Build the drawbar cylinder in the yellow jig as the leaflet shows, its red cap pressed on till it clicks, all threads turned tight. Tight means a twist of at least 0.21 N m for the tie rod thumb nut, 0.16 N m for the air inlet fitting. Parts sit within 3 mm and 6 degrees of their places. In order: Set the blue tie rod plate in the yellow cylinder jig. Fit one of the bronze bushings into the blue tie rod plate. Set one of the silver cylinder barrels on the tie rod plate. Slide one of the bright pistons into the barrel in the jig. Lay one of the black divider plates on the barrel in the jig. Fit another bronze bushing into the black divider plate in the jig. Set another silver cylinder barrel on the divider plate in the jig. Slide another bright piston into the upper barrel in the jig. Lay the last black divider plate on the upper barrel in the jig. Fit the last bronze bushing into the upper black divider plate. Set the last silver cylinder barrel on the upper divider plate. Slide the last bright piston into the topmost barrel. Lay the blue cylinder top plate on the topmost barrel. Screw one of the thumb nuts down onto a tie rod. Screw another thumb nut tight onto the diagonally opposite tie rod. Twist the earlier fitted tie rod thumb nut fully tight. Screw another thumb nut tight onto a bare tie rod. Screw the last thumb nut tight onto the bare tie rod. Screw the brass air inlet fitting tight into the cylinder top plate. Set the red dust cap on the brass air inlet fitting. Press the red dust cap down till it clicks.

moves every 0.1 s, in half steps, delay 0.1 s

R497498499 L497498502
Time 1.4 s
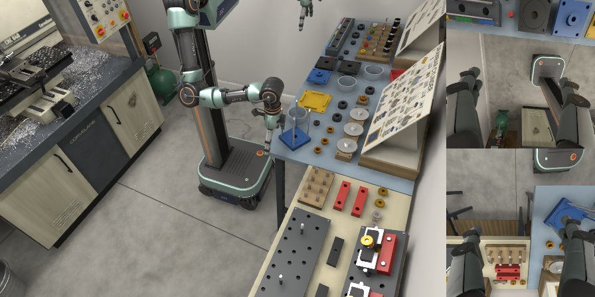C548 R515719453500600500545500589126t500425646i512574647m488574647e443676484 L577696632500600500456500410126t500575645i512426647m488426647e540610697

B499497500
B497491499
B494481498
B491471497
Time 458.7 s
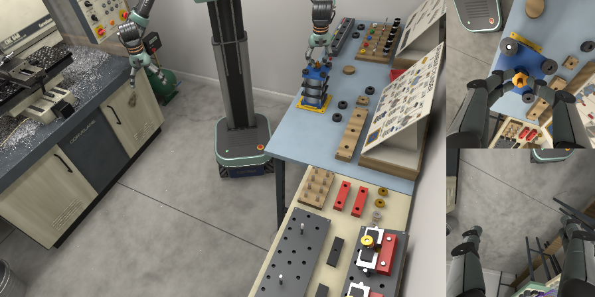C548 R385691533502599489600498500126t500425646i512574647m488574647e364665610 L574700542500600500592500461018t500518645i512483647m488482646e592661617

L498498501500610500500
L498496501500610500500
L498496501500610500500
L498498501500606500500
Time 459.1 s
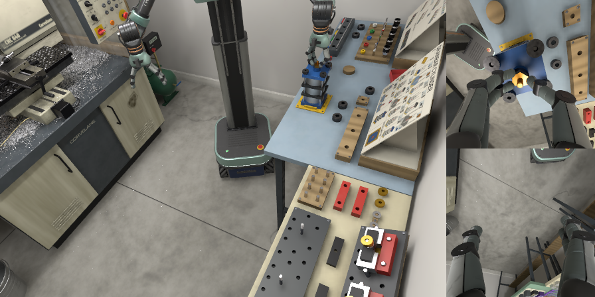C548 R385691533502599489600498500126t500425646i512574647m488574647e364665610 L574700542500600500535500406018t500518645i512483647m488482646e592661617

L499496503498600501500
L499496503498564501500
L499498503500524500500
hold
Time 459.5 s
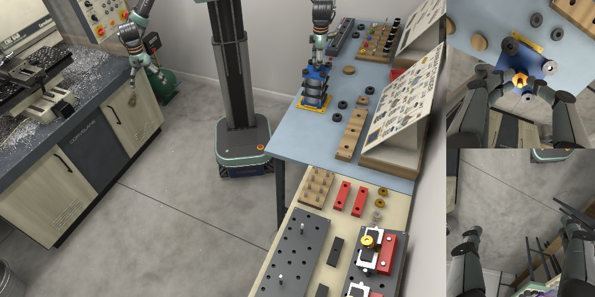C548 R385691533502599489600498500126t500425646i512574647m488574647e364665610 L574700542500600500488500401018t500518645i512483647m488482646e592661617

hold
Lt500489496i500509497m500509496
Lt500496499i500503499m500503499
Lt500501500i500499500m500499500
Lt500502500i500498500m500498500
Lt500503500i500497500m500497500
Lt500504500i500496500m500496500
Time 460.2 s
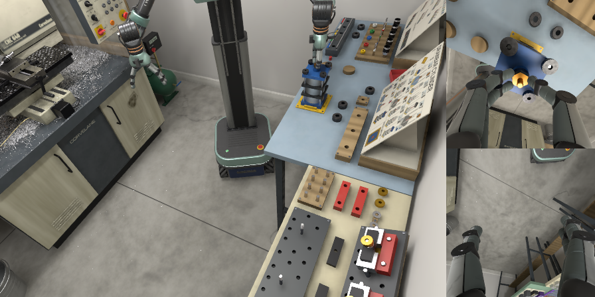C548 R385691533502599489600498500126t500425646i512574647m488574647e364665610 L574700542500600500488500401023t500521646i512481647m488480646e592661617

Lt500505499i500493499m500494500
Li500495499m500497500
Lt500502500i500497500
hold
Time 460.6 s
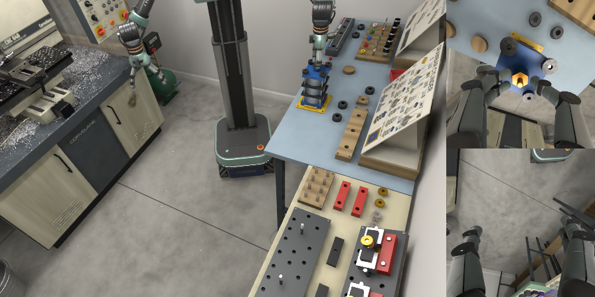C548 R385692533502599489600498500126t500425646i512574647m488574647e364665610 L574700542500600500488500401033t500526645i512475646m488475647e592661617

L499498503500492500500
L499498503500454500500
L501498502500414500500
L501498502499394498500
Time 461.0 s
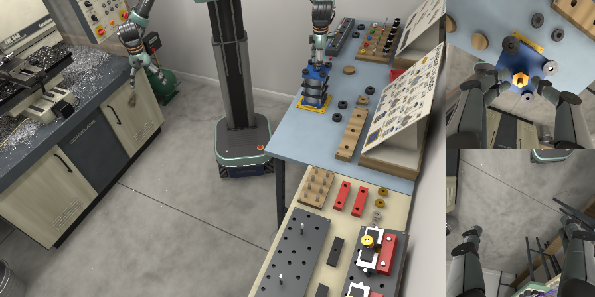C548 R385692533502599489600498500126t500425646i512574647m488574647e364665610 L574700542500600500510500400034t500526646i512474647m488475647e592661617

L501500502499390498500
L499500503500388500500
L500500504500388500500
L500498504500390500500
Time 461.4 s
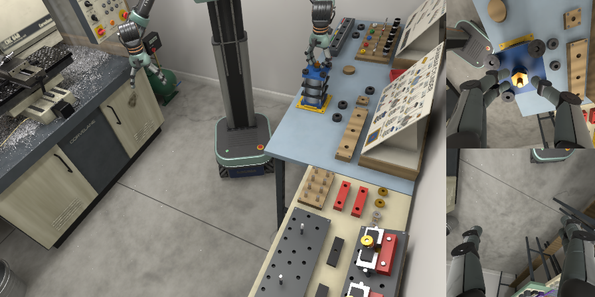C548 R385692533502599489600498500126t500425646i512574647m488574647e364665610 L574701542500600500585500447034t500526646i512474647m488475647e592661617

L501498502500388500500
L501498502498386501500
L499498503498390501500
L500500504500390500500
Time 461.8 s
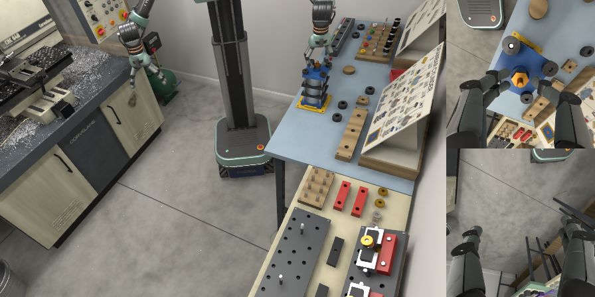C548 R385692533502599489600498500126t500425646i512574647m488574647e364665610 L574700542500600499597500526034t500526646i512474647m488475647e592661617

L500500504500390500500
L499498503500388500500
L499498503500388500500
L499498503500388500500
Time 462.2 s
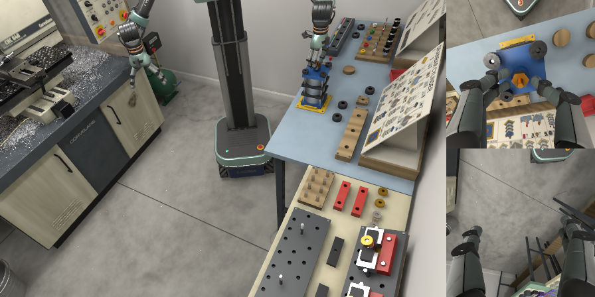C548 R385691533502599489600498500126t500425646i512574647m488574647e364665610 L574701542500600500548500587034t500526646i512474647m488475647e592661617

L499498503500388500500
L499498503500388500500
L499498503500388500500
L499498503500388500500
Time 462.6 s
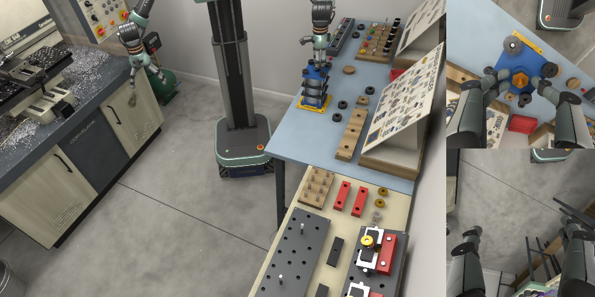C548 R385691533502599489600498500126t500425646i512574647m488574647e364665610 L574701542500600500469500595034t500526646i512474647m488475647e592661617

L498498501500388500500
L498498501498388501500
L499498503498388501500
L501498502500388500500
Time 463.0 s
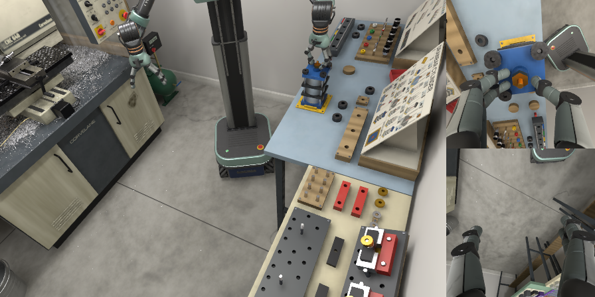C548 R385692533502599489600498500126t500425646i512574647m488574647e364665610 L574701542500600500410500543034t500526646i512474647m488475647e592661617

L501498502500386500500
L501498502500388500500
L499498503500396500500
L499498503500434500500
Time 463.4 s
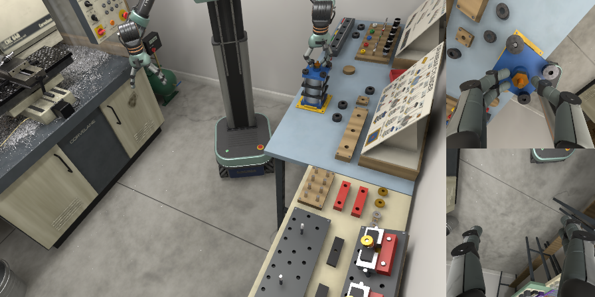C548 R385692533502599489600498500126t500425646i512574647m488574647e364665610 L574701542500600500406500465034t500526646i512474647m488475647e592661617

L499498503500474500500
hold
hold
hold
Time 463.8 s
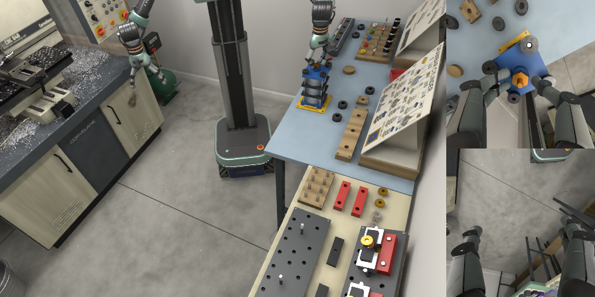C548 R385692533502599489600498500126t500425646i512574647m488574647e364665610 L574701542500600500411500455034t500526646i512474647m488475647e592661617

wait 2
Lt500495500i500506500m500505500
hold
Lt500495500i500506500m500505500
Lt500496500i500505500m500505500
Lt500492497i500507498m500506498
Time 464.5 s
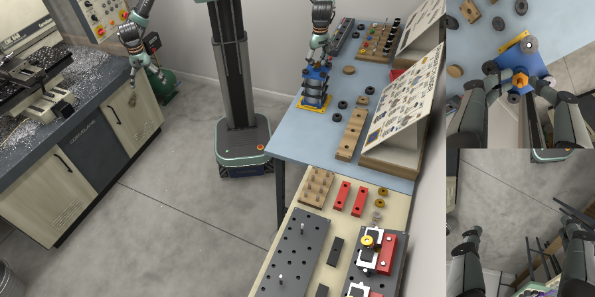C548 R385691533502599489600498500126t500425646i512574647m488574647e364665610 L574701542500600500411500455021t500520645i512481647m488481647e592661617

Lt500482492i500514494m500513495
L499498503500524500500t500476489i500519492m500518493
L499498503500568500500t500479490i500517493m500515494
L501498502500598500500t500479491
L501498502500610500500t500480491m500514495
